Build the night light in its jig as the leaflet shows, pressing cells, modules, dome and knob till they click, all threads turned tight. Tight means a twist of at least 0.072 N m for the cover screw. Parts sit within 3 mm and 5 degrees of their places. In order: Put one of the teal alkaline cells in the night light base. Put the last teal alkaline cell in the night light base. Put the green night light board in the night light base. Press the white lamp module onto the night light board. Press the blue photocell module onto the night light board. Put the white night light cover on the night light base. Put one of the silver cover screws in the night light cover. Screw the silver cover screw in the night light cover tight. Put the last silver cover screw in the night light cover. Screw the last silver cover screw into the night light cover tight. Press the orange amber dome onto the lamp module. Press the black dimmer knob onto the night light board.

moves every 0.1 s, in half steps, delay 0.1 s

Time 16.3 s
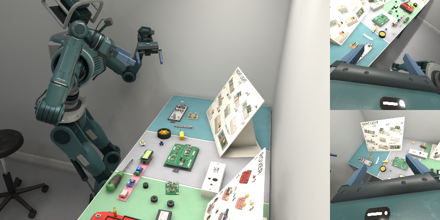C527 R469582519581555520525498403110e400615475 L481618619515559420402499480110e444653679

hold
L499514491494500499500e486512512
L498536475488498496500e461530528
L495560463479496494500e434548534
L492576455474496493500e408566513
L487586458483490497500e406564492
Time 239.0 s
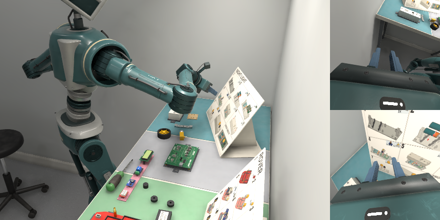C527 R558641575566562542553500415038e516605477 L418653666580558484480500402027e321625621

R500500500
B500500499
B498498492
B494494478
B490489462
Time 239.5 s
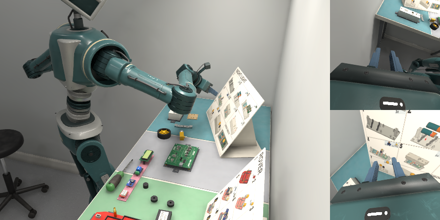C527 R559641573567562541552500415038e515605476 L419653666580558483479500402027e322625622

L499498496 B487485449
B484482439
B482481431
B481480428
B482481429
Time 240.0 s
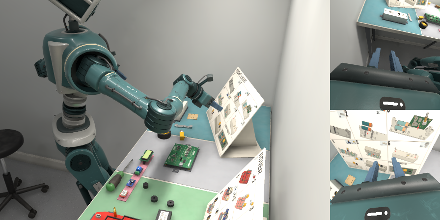C527 R558641528574562526532500405038e497605446 L441653648574558466459500409027e335625626

B483482434
B485484442
B488487454
B492491468
B496495483
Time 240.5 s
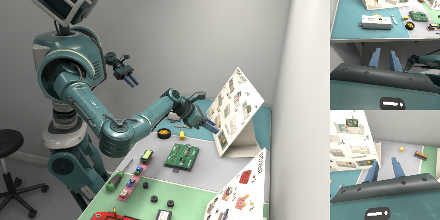C527 R547641484578562510512501401038e468605416 L459653627565558451440500420027e352625628

hold
hold
hold
hold
hold
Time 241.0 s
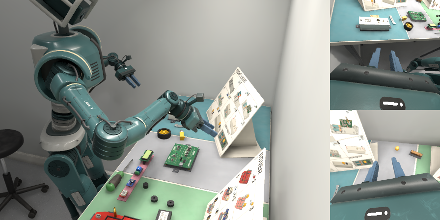C527 R546641481578562508510500400038e464605412 L460653625565558450439500421027e354625628

hold
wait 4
R511504496
R527510491
R546516486
R561520479
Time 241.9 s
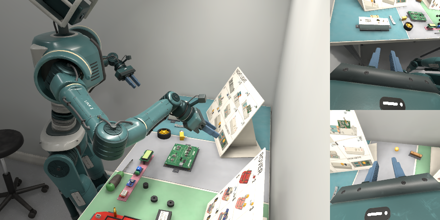C527 R548642480578562508510500400038e464606413 L460653625565558450439500421027e354625628

R577528474
R586538471
R588546470
R588554470e533512541
R583562473e535514547
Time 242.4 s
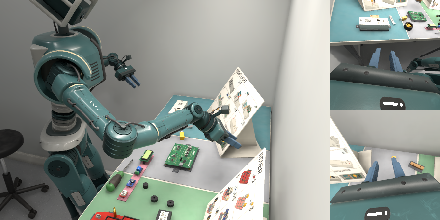C527 R569651473578562508510500400038e470609419 L460653625565558450439500421027e354625628

R575568475500502498500e534520553
R555570480
R536566488
R519554495
R508542499
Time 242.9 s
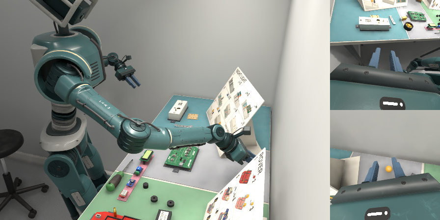C527 R586669468578562507509500400038e478614432 L460653625565558450439500421027e354625628

R502528498
R500518500
R500510500
R500506502
R500502500
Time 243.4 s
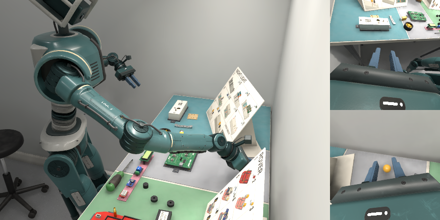C527 R587676468578562507509500400038e478617436 L460653625565558450439500421027e354625628

hold
hold
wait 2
R498512500
R496522501
R496526501
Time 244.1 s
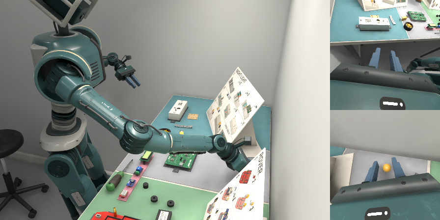C527 R586678468578562507509500400038e478618437 L460653625565558450439500421027e354625628

R500522498
R500518500
R500512500
R500506500
hold
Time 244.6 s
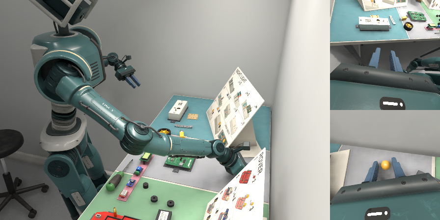C527 R586683468578562507509500400038e478620439 L460653625565558450439500421027e354625628

hold
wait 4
R500500500500500500462
hold
hold
hold
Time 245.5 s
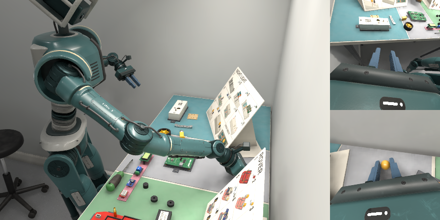C527 R586683467578562507509500400024e478620439 L460653625565558450439500421027e354625628

hold
hold
R500494500
R500482500
R500464500
R500448500
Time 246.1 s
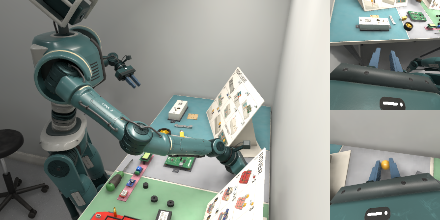C527 R586680467578562507509500400023e478620438 L460653625565558450439500421027e354625628

R498432502500498500500
R495420509500492500500e500456464
R488412524500486500500
R479408542500482502500
R470414562500480502500
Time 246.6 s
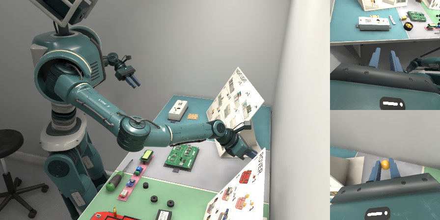C527 R585660471578562513516500401023e477611430 L460653625565558450439500421027e354625628

R466422575500480500500
R460434584500480500500
R457444593500480500500e509482503
R454454597500478500500e512484508
R452462600500478500500e515488516
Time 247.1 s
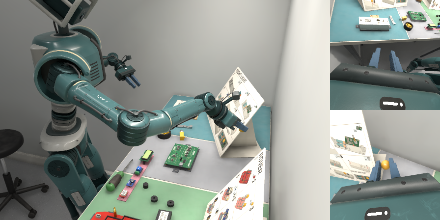C527 R574641492574562526534500406023e478604427 L460653625565558450439500421027e354625628

R451468602500480500500e518492523
R451474604500480500500
R449480604500478500500
R449484604500478500500
R449488602502480500500
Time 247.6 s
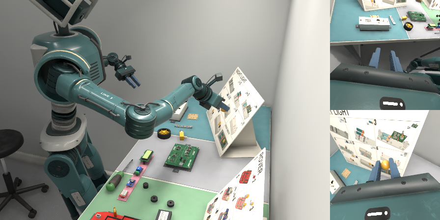C527 R561634520568562540552500414023e483602433 L460653625565558450439500421027e354625628

R449492604500480500500e522500547
R449496604500478500500e523498553
R449498604500478500500e522502557
R447504605500480502500e519508562
R447506605500480500500e518506568
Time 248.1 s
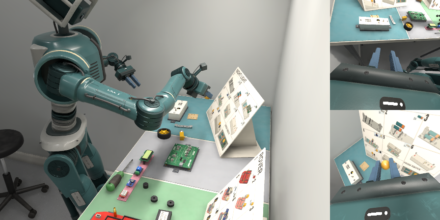C527 R547632548559562553567500426023e488603446 L460653625565558450439500421027e354625628

R449512604500480500500
R449516602502480500500
R449522602500478500500
R448528600500478500500
R450536598500480500500
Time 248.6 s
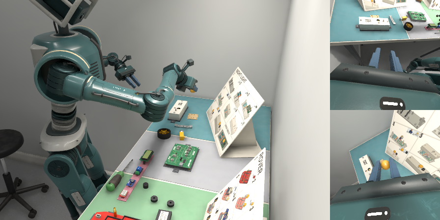C527 R533637575547562563580500440023e491606465 L460653625565558450439500421027e354625628

R451544594500480500500e492514572
R456556585500480500500e487518567
R460572576502480500500e482526562
R471582556502480500500
R483582529500480500500
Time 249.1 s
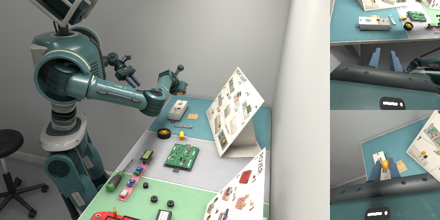C527 R521652598535561571590500456023e488611484 L460653625565558450439500421027e354625628

R493572509500482500500
R496558503500484500500
R498540500500490500500
R498526500
R500516500500498500500
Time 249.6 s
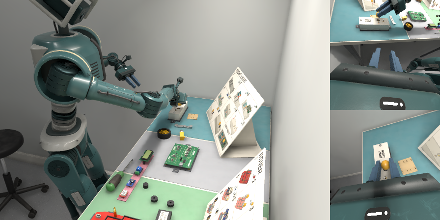C527 R519667601525561575595500468023e485616489 L460653625565558450439500421027e354625628

hold
R500502500
hold
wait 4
R500502500
R498504498
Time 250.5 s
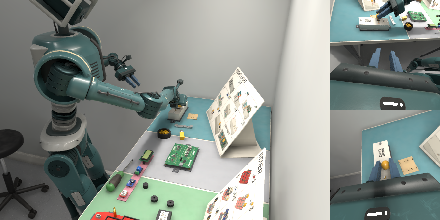C527 R519669601525561575595500469023e485617490 L460653625565558450439500421027e354625628

R496508499
R496508499
R496508501
R498508500
R500510500
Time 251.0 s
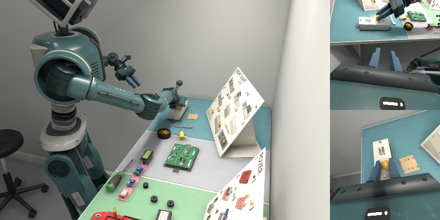C527 R518671601525561575595500469023e484618489 L460653625565558450439500421027e354625628

R500510500
R500510498498500500500
R502508498
R501512496
R501516496496502501500
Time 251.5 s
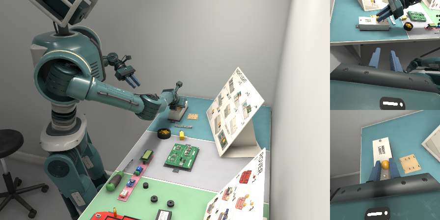C527 R518672601525561575595500469023e484618490 L460653625565558450439500421027e354625628

R501520496
R501524494494502503500
R501526494
R503530491492500503500
R503534491
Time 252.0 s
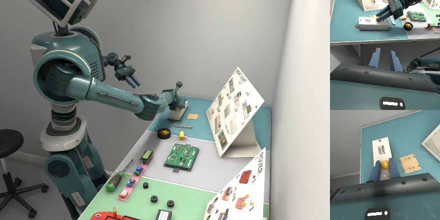C527 R518672601525561575595500468023e484619490 L460653625565558450439500421027e354625628

R502538489490502504500
R502542489
R502548489489502504500
R502504502500500500500
hold
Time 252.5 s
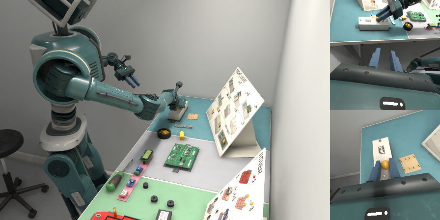C527 R518672601525561575595500469023e483619491 L460652625565558450439500421027e354625628

hold
hold
hold
hold
R500500500500500500500
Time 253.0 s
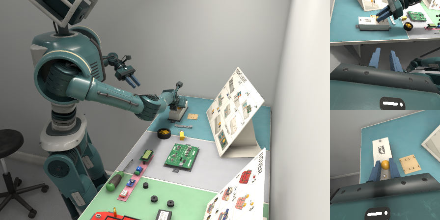C527 R518672601525561575595500469023e484619490 L460653625565558450439500421027e354625628

hold
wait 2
R500502500500500500510
R500502500500500500509
hold
hold
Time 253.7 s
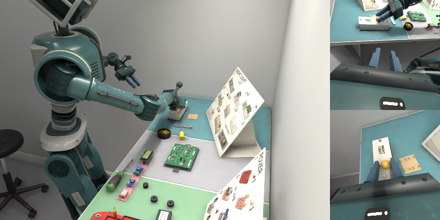C527 R518673601525561575595500469032e483619490 L460653625565558450439500421027e354625628

R500496500
R500486500
R502474498498500500500
R498458488
R491446473
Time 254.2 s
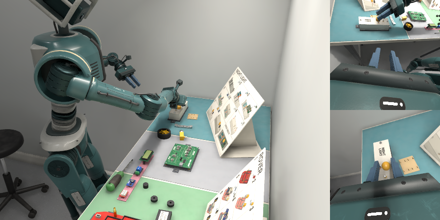C527 R518669601525561575595500469032e484618489 L460653625565558450439500421027e354625628

R486448444500498500500
R480456420502496502500
R475468405
R472476399e502490392
R472486395500496500500e493486392
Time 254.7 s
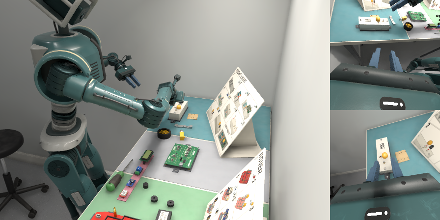C527 R513657582524561576595500470032e488615470 L460653625565558450439500421027e354625628

R472490395e483486393
R472494395500496500500e476486395
R472496397e470482398
R473498403500498500500e465478405
R477498413502496500500
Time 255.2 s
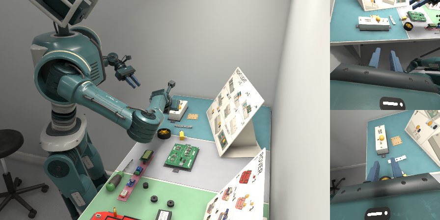C527 R506654554522560576596500472032e484611441 L460653625565558450439500421027e354625628

R482498430
R487498451
R492500477
hold
R500500500
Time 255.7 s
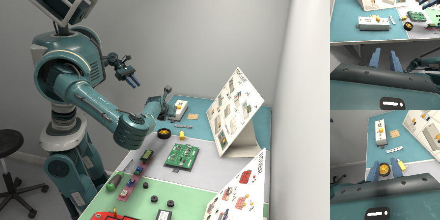C527 R503653541521560577597500474032e476607426 L460653625565558450439500421027e354625628

hold
hold
Re492520499
Re480544499
Re472558501
Re470560505
